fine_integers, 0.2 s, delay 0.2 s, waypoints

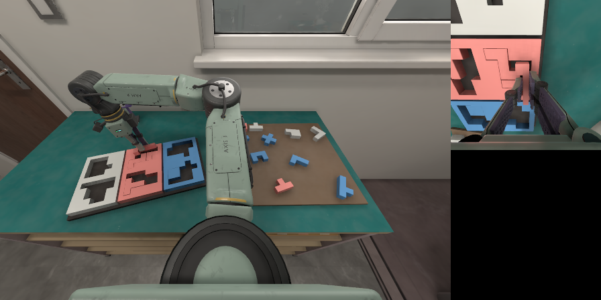R 632 339 67, 2 -12 -99, 96 27 -1, 11. Base. Head 0 50. Camera 233 0 517, 64 0 -77, 0 -100 0
63238,33910,6674,18402,24322,-1197,1141,0,0,0,6,8749

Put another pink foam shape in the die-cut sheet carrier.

63220,33912,5998,18709,24721,-553,960,6,16,2,31,8734
